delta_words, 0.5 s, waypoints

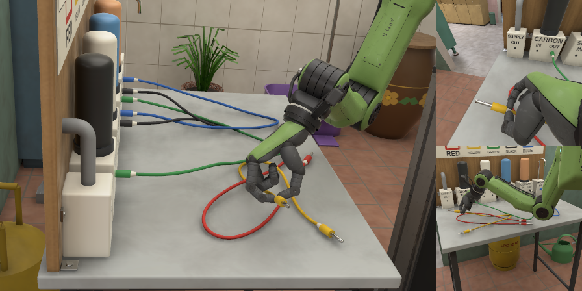R 138 479 839, 18 86 -48, -98 17 -6, 0, tips 18 36 106, 21 53 108, 6 45 62, -10 43 56. Base. Camera 1317, 4 41 91, 100 -9 0

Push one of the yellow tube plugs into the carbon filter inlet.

R left 60 up 10 tipaway 2 cw 29 tipright 14t502517490i501484489m500499501r500500500 B500500500
